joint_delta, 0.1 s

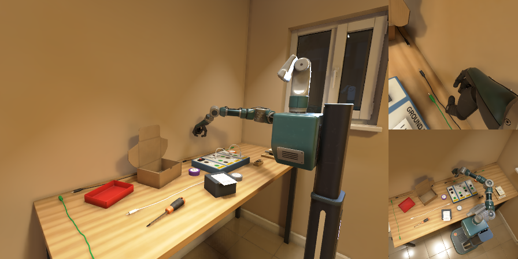R joints 94 31 -91 70 79 -58 19, 719 -99 171, 2 -5 -100, 92 39 0, 13, tips 17 27 107, 18 66 108, 6 43 74, -10 40 66, -21 39 59. Torso joints 669. Base. Camera -202 918 453, 68 -71 -16, -72 -70 2

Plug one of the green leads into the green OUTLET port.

R461516526477535528523501t500501500i500500500m500500499r500500500l500500499
